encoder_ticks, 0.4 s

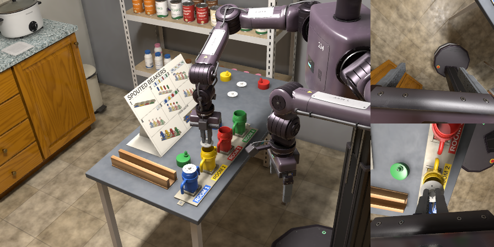R joints 88 29 -107 90 -71 -2 -96, 490 -119 157, 0 0 -100, -92 39 0, 12. L joints 143 76 -141 133 -83 10 142, 342 312 299, 0 0 -100, 0 -100 0, 110. Torso joints 891. Base. Camera 656 1202 1183, -6 -81 -58, -99 12 -8
3044,2373,828,3070,1238,2021,957,12,3681,2907,446,3561,1101,2157,3669,110,891,0,0,2048

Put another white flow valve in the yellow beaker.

3019,2359,796,3047,1281,2008,949,7,3679,2907,445,3561,1102,2155,3669,110,892,0,0,2048
